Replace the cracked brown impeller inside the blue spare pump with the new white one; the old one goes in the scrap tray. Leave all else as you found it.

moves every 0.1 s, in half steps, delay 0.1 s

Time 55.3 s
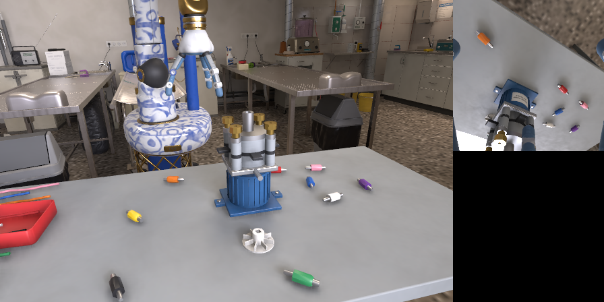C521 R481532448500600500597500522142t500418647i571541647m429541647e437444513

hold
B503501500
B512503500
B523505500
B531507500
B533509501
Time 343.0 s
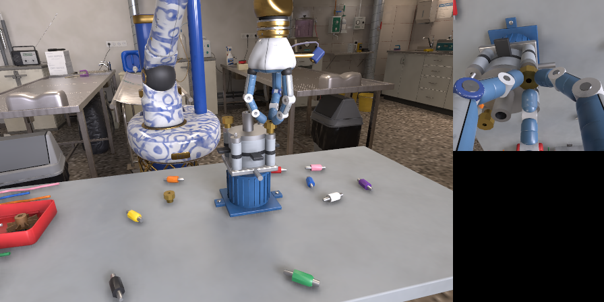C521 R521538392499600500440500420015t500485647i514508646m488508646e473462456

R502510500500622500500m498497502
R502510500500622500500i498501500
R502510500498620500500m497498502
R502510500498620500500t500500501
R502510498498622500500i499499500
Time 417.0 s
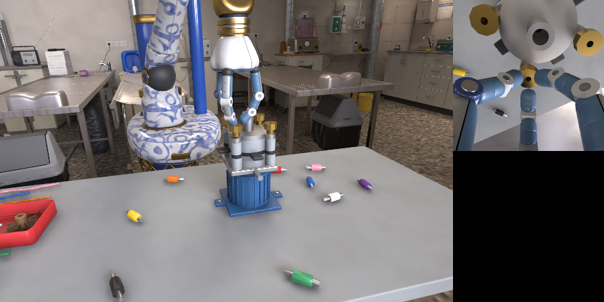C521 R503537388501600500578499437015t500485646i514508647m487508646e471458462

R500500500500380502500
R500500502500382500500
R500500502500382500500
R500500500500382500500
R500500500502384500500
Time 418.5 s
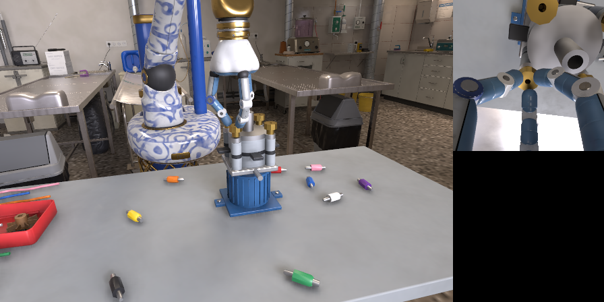C521 R503538388501600500597499474015t500485646i514507646m487509646e471458461

R498508500502620500500t500499501
R498508500502620500500
R498508502500622500500
R500508502500622500500m498498501e526508512
R500508502502620500500e529510508
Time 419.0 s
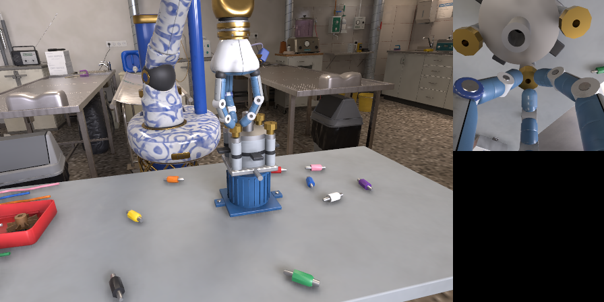C521 R503538388501600499508499400016t500484647i514508647m487509647e477459464

R500508502502622500500m498497501e527510508
R498510502502622500500
R500510502502622500500t500501500i498502501
R500510502502622500500i498502500
R500510502500620502500t500501499i498502500m497498500
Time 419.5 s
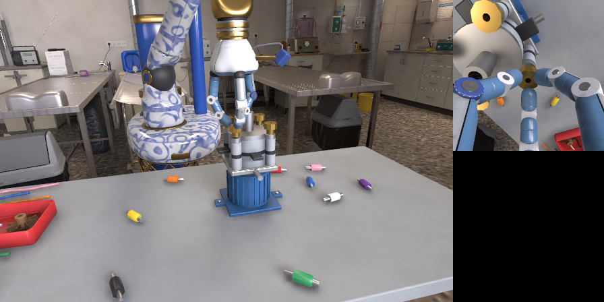C521 R503538388501600500419500441015t500484647i514507647m488508647e482461466

R500510502500620502500m497498501
R502508502500620500500
R502508500502622500500m497499501e535520507
R502508500502620500500e536522505
R502508500500586500500e523514505
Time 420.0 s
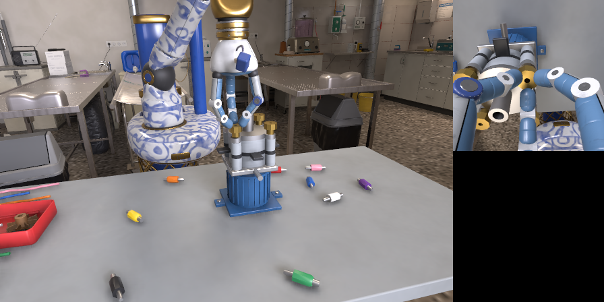C521 R503538388500600500418500557015t500484646i513508647m487507646e490466468

R500508500500538500500t500501500
Rm497500501
hold
hold
R502500500
R502492500500500500500
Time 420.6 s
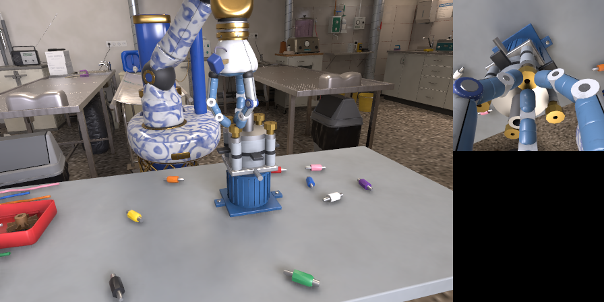C521 R503538388500600500436500577015t500485646i512509647m486507646e491466468

R500490500500464500500i500499500m499501501
R500492500500416500500i501499500m502501500
R500496500500390500500t500499500i501499500
R500498500500384498500
R500500500500382498500
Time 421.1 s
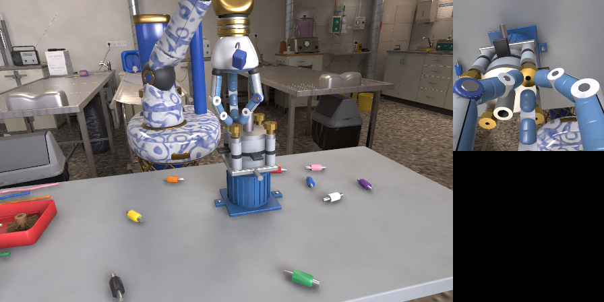C521 R503537388500600500403500523015t500485646i513508647m486508647e486463467

R500500500500382500500e480490496
R500500500500382500500
R500498500500384498500
R498500500500380498500
R500500500500382500500
